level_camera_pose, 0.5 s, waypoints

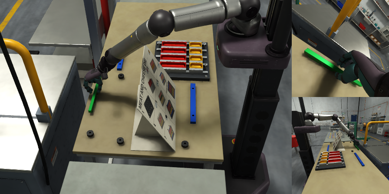R -292 1169 1258, 0 100 0, -100 0 9, 23, tips 15 28 125, 23 66 125, 7 66 125, -10 40 66, -21 39 59. Base. Camera 2058, -2 70 72, 100 3 0
R427792564500600500400500509023t500500500i500500500m500500500r500500500l500500500 B500500500

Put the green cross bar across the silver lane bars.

R427795564500600500400500509014t500506500i500496500m500495500
